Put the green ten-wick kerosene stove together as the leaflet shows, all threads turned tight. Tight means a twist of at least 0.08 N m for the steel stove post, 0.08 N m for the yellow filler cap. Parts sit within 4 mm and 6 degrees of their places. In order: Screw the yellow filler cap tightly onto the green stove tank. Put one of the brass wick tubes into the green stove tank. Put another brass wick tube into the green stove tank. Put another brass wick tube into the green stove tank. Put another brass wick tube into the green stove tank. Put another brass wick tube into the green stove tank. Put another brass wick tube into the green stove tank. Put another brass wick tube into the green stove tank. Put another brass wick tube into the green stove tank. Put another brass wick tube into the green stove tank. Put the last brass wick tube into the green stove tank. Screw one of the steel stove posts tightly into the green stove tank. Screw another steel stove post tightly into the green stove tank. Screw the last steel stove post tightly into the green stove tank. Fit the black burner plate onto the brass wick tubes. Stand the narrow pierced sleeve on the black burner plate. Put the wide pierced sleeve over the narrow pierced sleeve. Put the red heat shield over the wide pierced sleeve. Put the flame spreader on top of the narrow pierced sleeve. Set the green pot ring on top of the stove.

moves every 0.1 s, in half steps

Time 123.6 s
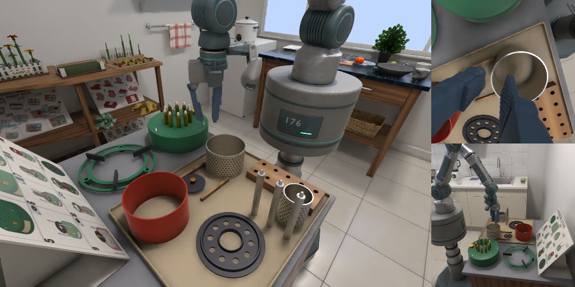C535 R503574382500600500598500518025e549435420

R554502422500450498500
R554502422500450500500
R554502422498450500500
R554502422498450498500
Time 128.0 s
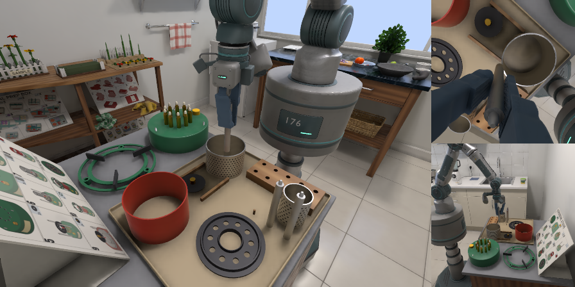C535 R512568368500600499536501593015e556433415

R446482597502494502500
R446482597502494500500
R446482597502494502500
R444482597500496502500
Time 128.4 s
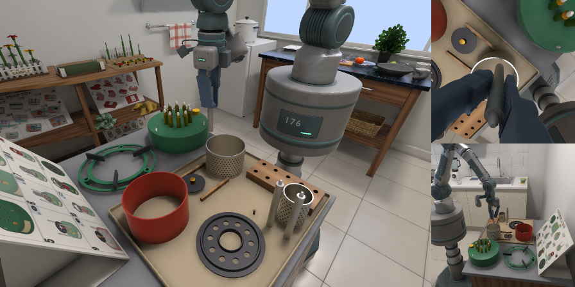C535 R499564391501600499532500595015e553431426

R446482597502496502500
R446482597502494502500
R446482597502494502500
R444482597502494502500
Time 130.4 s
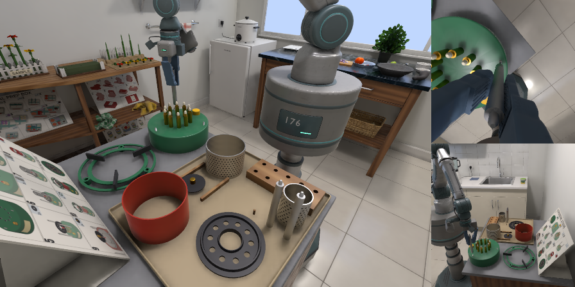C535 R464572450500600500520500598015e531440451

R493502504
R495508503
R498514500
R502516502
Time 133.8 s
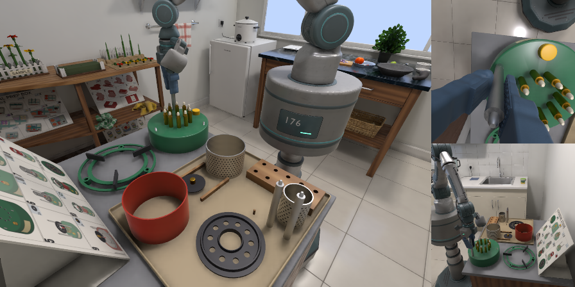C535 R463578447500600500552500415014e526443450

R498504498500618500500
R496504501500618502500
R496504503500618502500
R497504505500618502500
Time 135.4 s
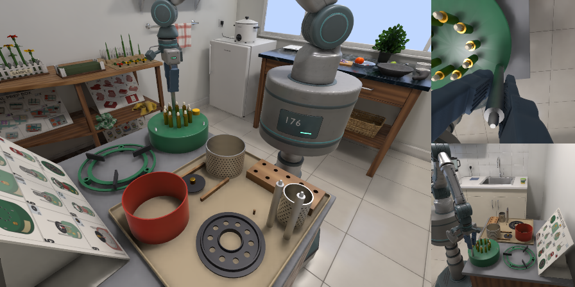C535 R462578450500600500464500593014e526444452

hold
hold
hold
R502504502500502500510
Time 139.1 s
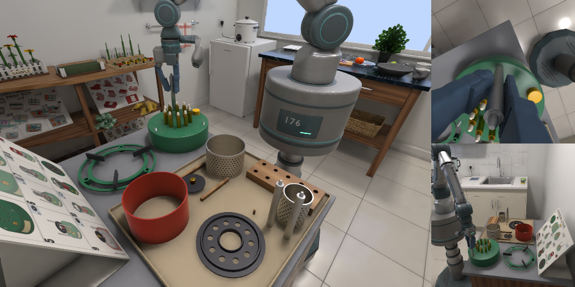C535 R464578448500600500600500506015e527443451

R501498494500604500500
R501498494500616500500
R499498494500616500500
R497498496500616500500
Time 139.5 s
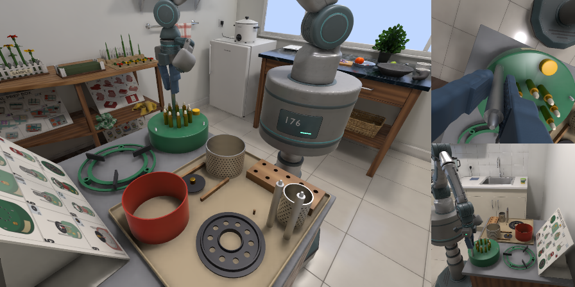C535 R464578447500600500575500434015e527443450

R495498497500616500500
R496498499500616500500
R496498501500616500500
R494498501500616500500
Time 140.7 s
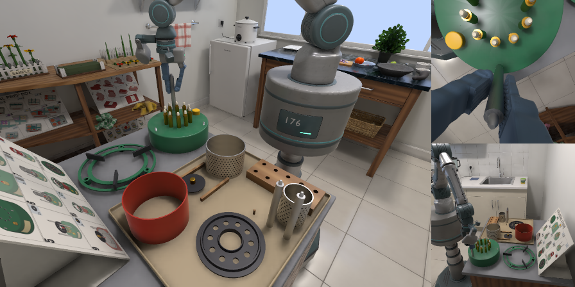C535 R460579448500600499400500498015e525444451

R506498509502616500500
R508498509502616500500
R510498508502616500500
R511498506502616500500
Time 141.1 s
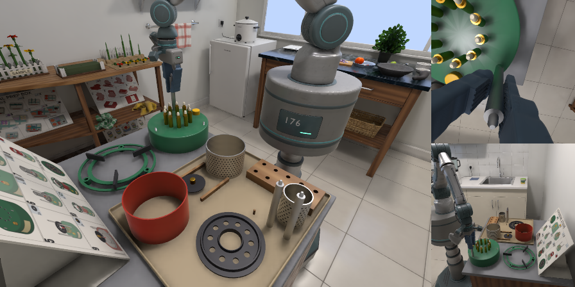C535 R461579449500600499440500580015e526444452

R509498504502590500500
R509498502502546498500
hold
hold
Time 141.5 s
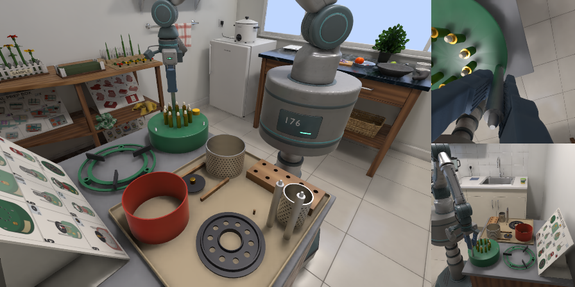C535 R462579450500600500477500597015e526444452

R504498501500498500510
hold
hold
R504498501
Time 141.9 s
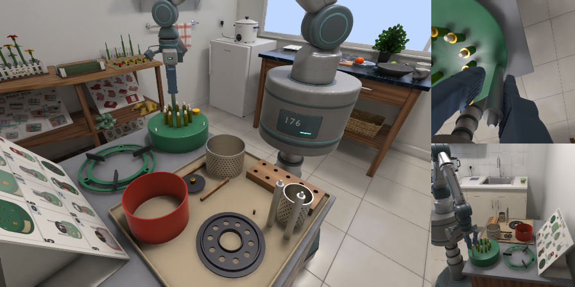C535 R462579450500600500477500597025e526444452

R502498502502496500500
R501498504500476500500
R497496505500452500500
R495496503500418500500
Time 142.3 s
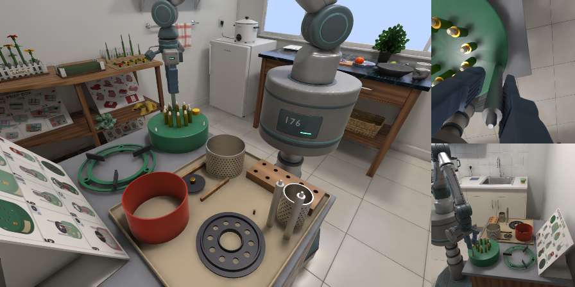C535 R461579450500600500461500592025e526444452

R493496497500392500500
R495498493500380500500
R496498491500378500500
R498498490500378500500
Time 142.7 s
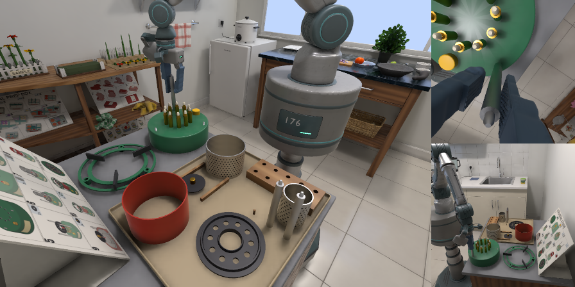C535 R460579449500600500406500534025e525445451

R502496487500378500500
R504496489498378500500
R508498490498378500500
R509498492498378500500
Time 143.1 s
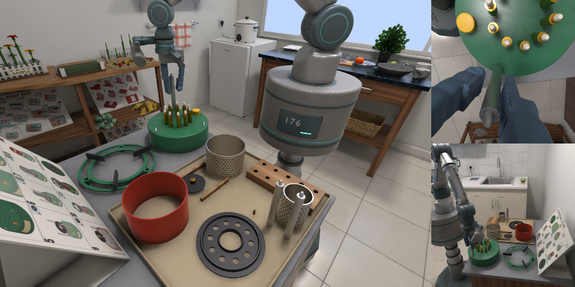C535 R460579447500600500409500460025e525445450

R511496492500378500500
R511496494500378500500
R514498497500378500500
R515498501498378500500
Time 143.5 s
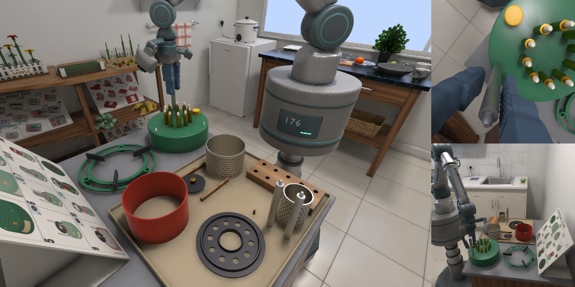C535 R462579445500600501483501401025e526444449

R515496503498380500500
R513496505500380500500
R513498505500378500500
R512498508500378498500
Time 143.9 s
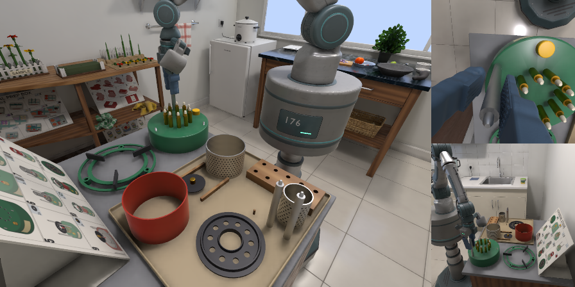C535 R464579446499600500565500424025e527443450

R508498511500378498500
R503496514500378500500
R500498512500386500484
R499496506500426500500
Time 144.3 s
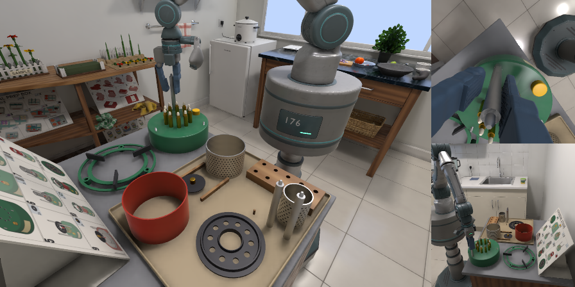C535 R465579448500600500599500490025e527443451

R500498502
hold
R504496499500508500500
R504498497500546500500
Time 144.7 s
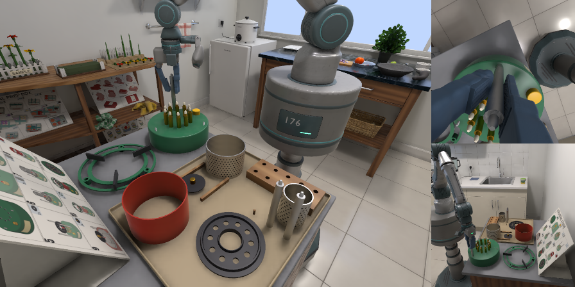C535 R464579449500600500599500511015e527443451

R501498494500590500500
R499498494500612500500
R499498494500616500500
R497498495500616500500
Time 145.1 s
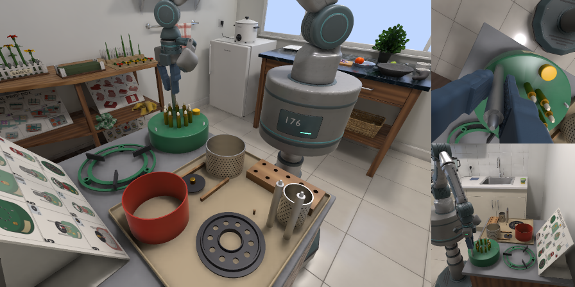C535 R464579447500600500587500451015e527443450

R495498497500616500500
R495498497500616500500
R494498499500616500500
R494498501500616500500
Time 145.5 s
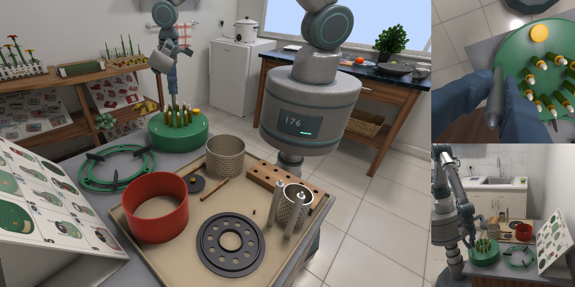C535 R463579446500600500512500401015e526444450

R495498503500616502500
R495498503500616502500
R495498505500616502500
R497498507500616502500
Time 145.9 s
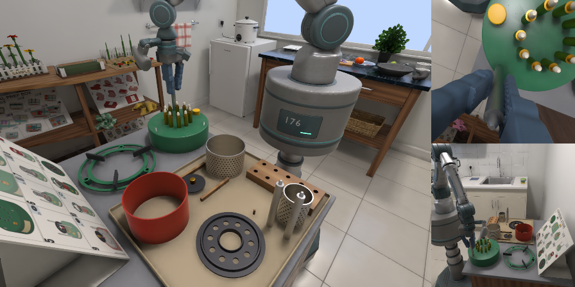C535 R461579447501600500435500424015e525444450

R498498509500616502500
R500498508502616502500
R500498510502616500500
R502498510502616500500
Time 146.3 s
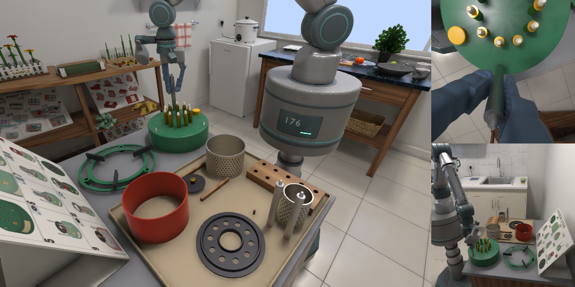C535 R461579448500600499400500498015e525445451

R504498509502616500500
R506498509502616500500
R508498509502616500500
R509498506502616500500
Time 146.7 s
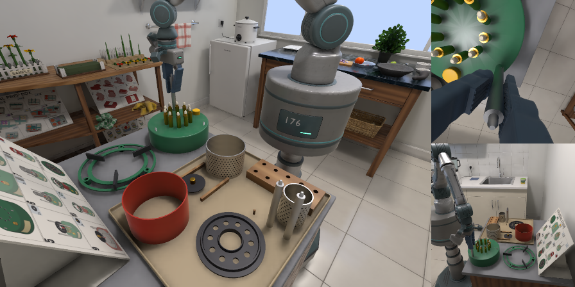C535 R461579449500600499431500573014e525444452

R509498504502608500500
R509498502502570500500
hold
R504498501
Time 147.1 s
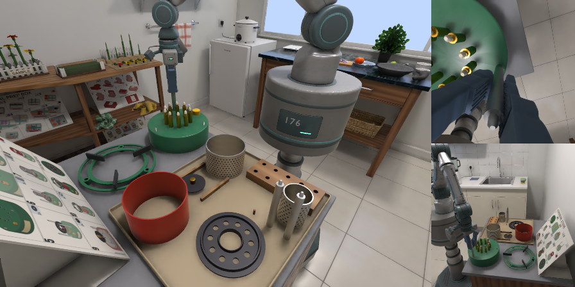C535 R462579450499600500476500597014e526444452

hold
R504498501500500498510
hold
hold
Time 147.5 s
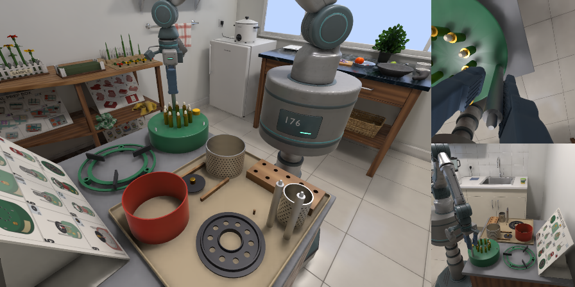C535 R462579450500600499477501597025e526444452

hold
R502498502502496500500
R499498504500476500500
R497496505500452500500
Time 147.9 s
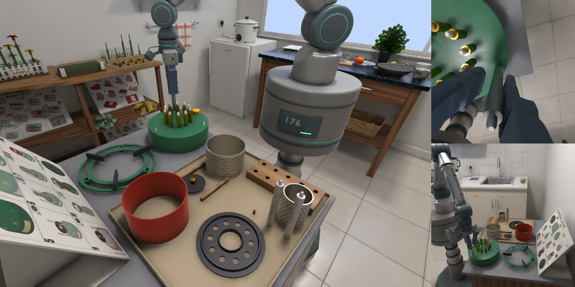C535 R462579450501600500466500594025e525444452

R495496503500418500500
R493496497500392502500
R493498493498380502500
R496496491498378500500
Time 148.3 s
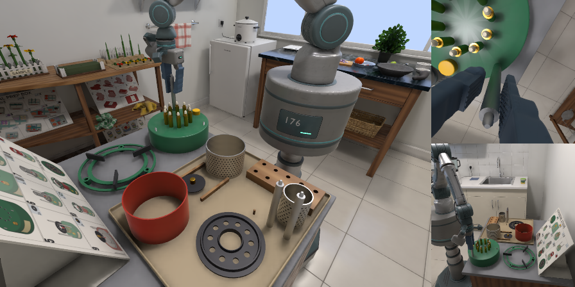C535 R460579450500600500416500554025e525445452

R498496490500378500500
R502498487500378500500
R506498489500378500500
R508498490498378500500
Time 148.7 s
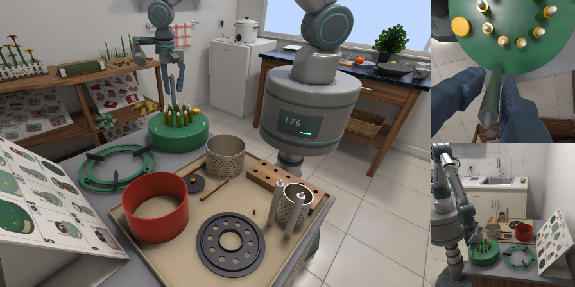C535 R460579447500600501409501459025e524445450

R509496492498378500500
R511496492498378500500
R511496494500378500500
R514498497500380500500
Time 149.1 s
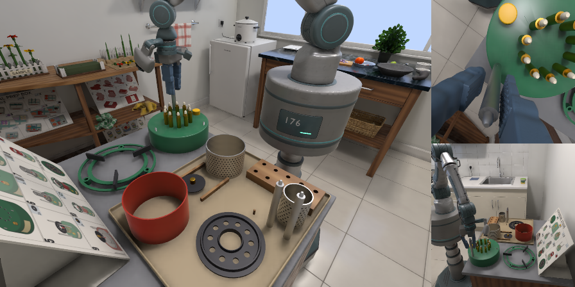C535 R461579445500600501473501404025e525444449

R515498501500380500500
R515498503498378500500
R513496505498378500500
R514498507500378500500
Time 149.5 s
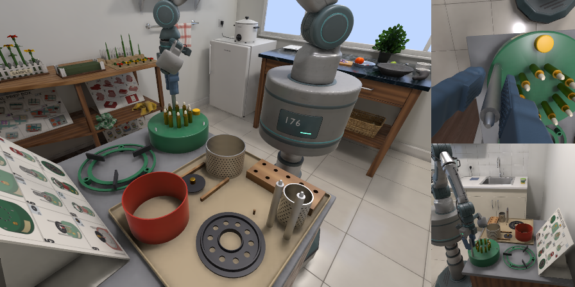C535 R464579446499600500556500417025e527443450

R512498508500378500500
R508498511500378500500
R502496512500378500500
R500496512502386500484
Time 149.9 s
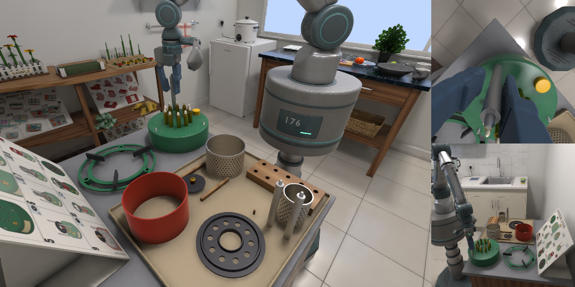C535 R465579448500600500600500490025e527443451

R499496506502426500500
hold
R502498502500496500500
hold
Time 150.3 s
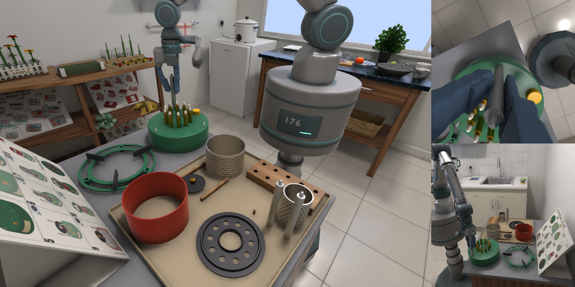C535 R464579449500600500599500512015e527443451

R504498501
R504498501500508500500
R504498497500546500500
R501500496500590500500
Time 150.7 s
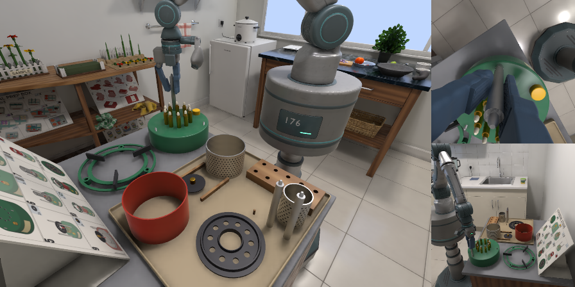C535 R464579448500600500600500500015e527443451

R499500494500612500500
R499500494498616500500
R497500496498616500500
R495500497498616500500
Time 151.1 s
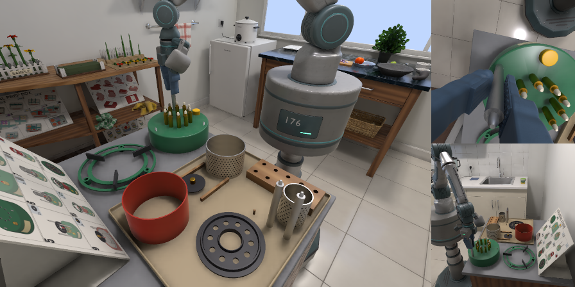C535 R464579447500600500568500427015e526443450

R496500499500616500500
R496500499500616502500
R494500501500616502500
R495500503500618502500
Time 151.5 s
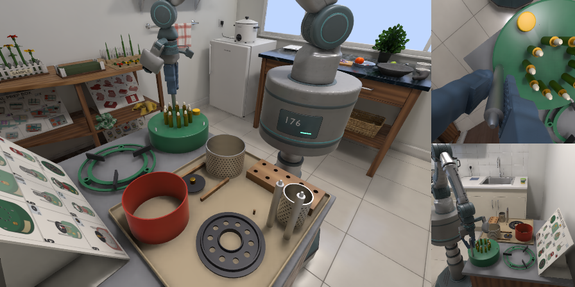C535 R462579446501600500482500402015e526444450

R495500505500618502500
R497500507500616502500
R497500507500616502500
R498500509500616502500
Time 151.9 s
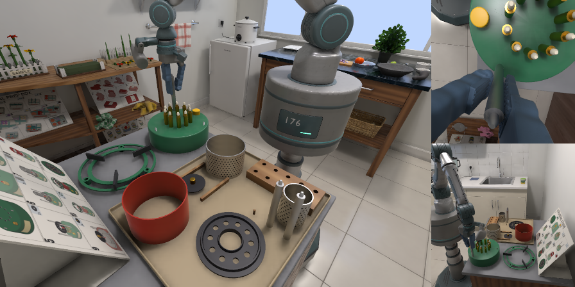C535 R461579447500600500415500448015e525444450

R500500508502616502500
R502500510502616500500
R504500509502618500500
R506500509502618500500
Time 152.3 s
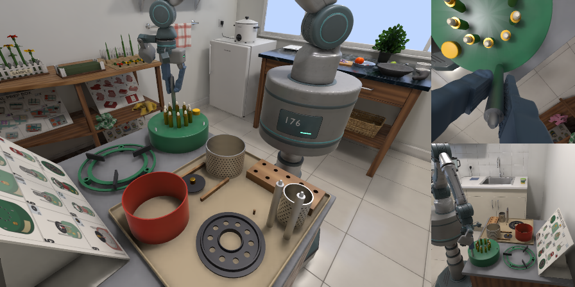C535 R461579448500600499402500518015e525445451

R506500509502616500500
R507500507502616500500
R509500506502618500500
R511500506500610500500
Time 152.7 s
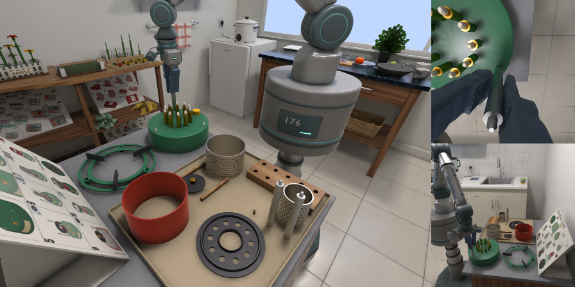C535 R461579450500600500456500590015e525444451

R511500506500572500500
hold
hold
hold
R509500502500500500510
